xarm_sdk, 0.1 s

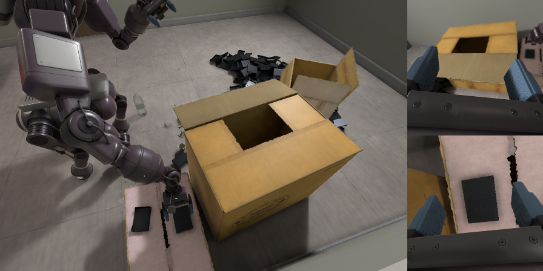R 466 -749 409, 1 -59 -81, -100 0 -1, 94. L 606 -9 893, 38 -92 -8, -86 -32 -40, 94. Camera 493 -1018 1254, 18 59 -79, 96 -29 0
right.set_servo_cartesian([466.4, -748.5, 409.0, -179.0, -35.8, -90.5])
right.set_gripper_position(850)
left.set_servo_cartesian([605.6, -8.6, 893.4, -100.8, -66.0, -147.9])
left.set_gripper_position(850)

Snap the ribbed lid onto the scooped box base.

right.set_servo_cartesian([464.1, -748.4, 404.1, -179.5, -35.7, -90.3])
left.set_servo_cartesian([606.1, -8.1, 887.8, -100.8, -66.3, -147.9])
